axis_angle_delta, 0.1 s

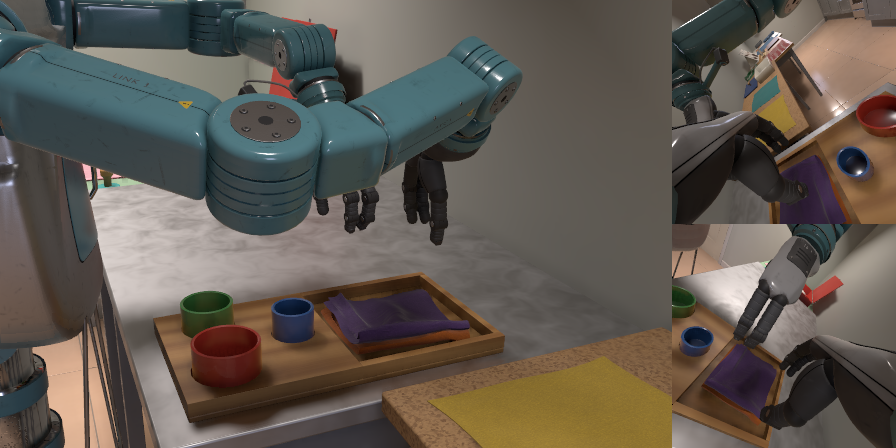R 552 -178 181, 0 0 -100, 7 100 0, 59, tips 15 10 124, 21 84 125, 4 84 125. L 456 -113 183, 1 0 -100, -27 96 -1, 60, tips 15 -10 124, 21 -84 125, 4 -84 125. Base. Camera 195 -1000 498, 26 90 -34, 96 -28 0

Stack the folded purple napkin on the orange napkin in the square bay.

right position: -0.7 -0.3 1.0; rotation: 0.62 0.72 -0.31 0.2; gripper: 6.0; thumb: 0.0 0.0 0.0; index: 0.0 0.0 0.0; middle: 0.0 0.0 0.0
left position: -0.7 1.1 0.8; rotation: 0.37 0.91 -0.15 0.4; gripper: 6.0; thumb: 0.0 0.0 0.0; index: 0.0 0.0 0.0; middle: 0.0 0.0 0.0
base: 0.0 0.0 0.0
